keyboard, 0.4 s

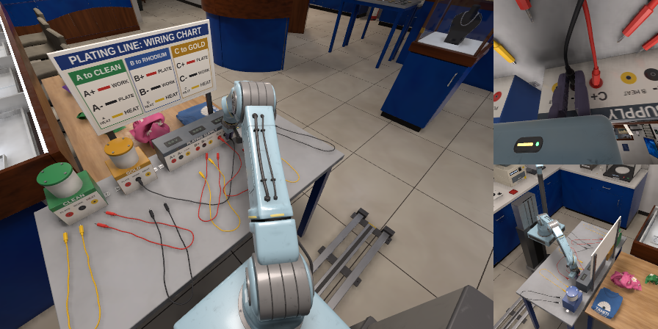R -87 654 801, -17 96 21, -76 1 -65, 11. Base. Camera 714, 0 73 69, 100 0 0

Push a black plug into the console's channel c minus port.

> a5 w7 x11
